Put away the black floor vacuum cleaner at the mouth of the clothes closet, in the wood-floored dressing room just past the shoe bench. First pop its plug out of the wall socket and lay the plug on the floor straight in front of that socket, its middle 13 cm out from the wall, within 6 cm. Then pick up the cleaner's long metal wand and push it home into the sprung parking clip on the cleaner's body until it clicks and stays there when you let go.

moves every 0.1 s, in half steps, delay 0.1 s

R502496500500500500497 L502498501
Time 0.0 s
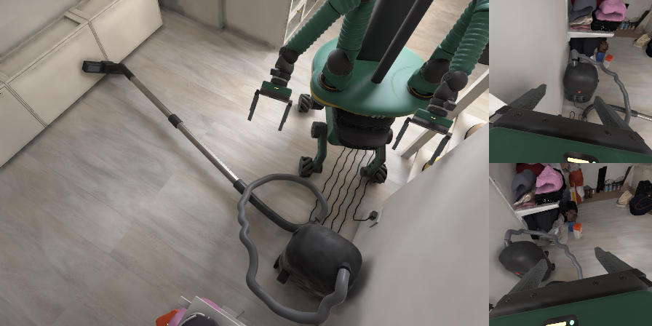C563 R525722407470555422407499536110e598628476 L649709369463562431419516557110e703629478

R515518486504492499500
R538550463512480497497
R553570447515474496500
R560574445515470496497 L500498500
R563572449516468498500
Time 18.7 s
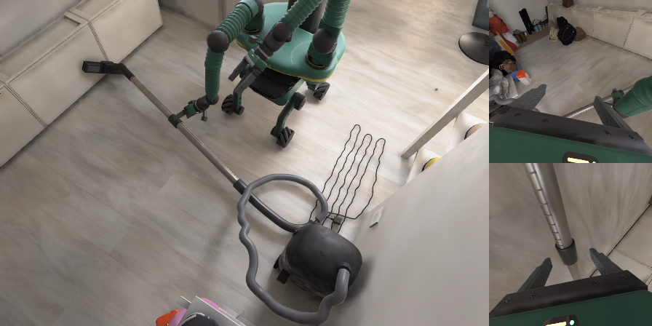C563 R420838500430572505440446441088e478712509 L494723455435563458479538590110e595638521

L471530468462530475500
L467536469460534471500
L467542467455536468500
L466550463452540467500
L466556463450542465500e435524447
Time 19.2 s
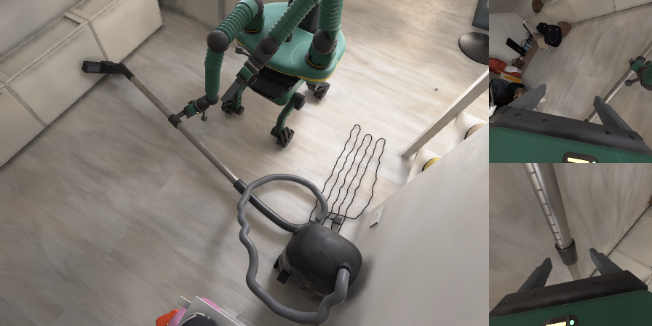C563 R420838500430572505440446441088e478712509 L486734446438564454520569569110e581640510

L466562463449544462500e434530445
L468570463446546458500e431538448
L470578464445550456500e430546452
L473582468445552454500e430554454
L476588471444552452500e432560453
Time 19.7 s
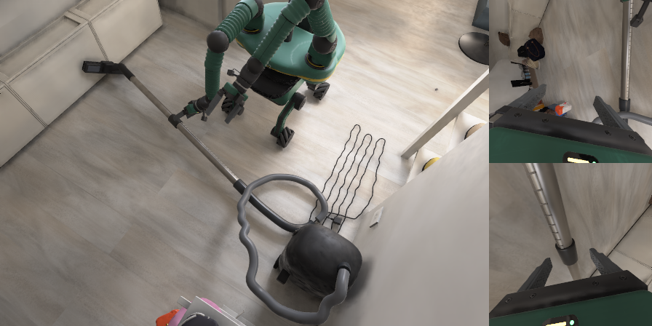C563 R420838500430572505440446441088e478712509 L477754436442564450569571513110e563649496

L481594474444554450500e433566457
L484598477443554448500e436572461
L489600480443554448500e441578464
L494602485445554448500e445582469
L499602490447554447500e450584474
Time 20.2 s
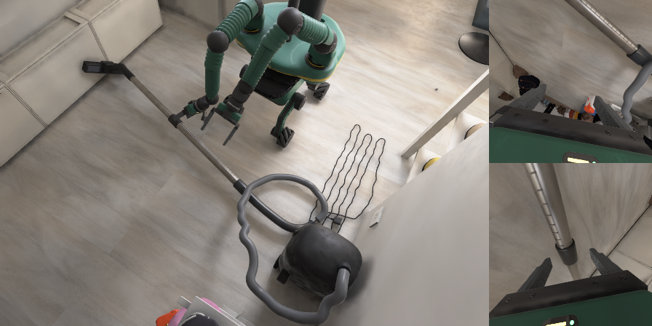C563 R420838500430572505440446441088e478712509 L472781429447564444582521446110e546668485

L504600493448552449500e455586478
L510598498450552449500e462588481
L513596501452550450500e467586486
L516592504455548452500e472588489
L520588507457546453500e478582493
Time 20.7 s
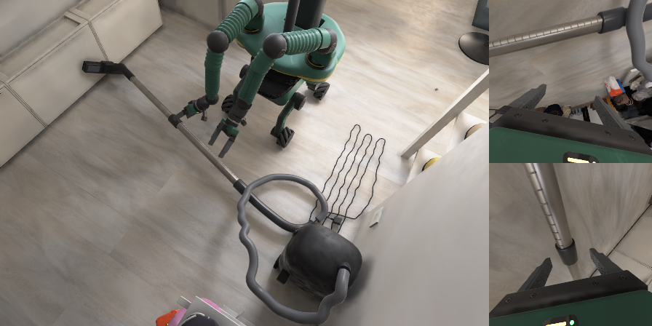C563 R420838500430572505440446441088e478712509 L473808428450563440541457420110e534690479

L521582511460542457500e483580496
L522574513463540460500e489572497
L524566512468536463500e492564500
L524558512471532466500e494558501
L524552512474528472500e497554503
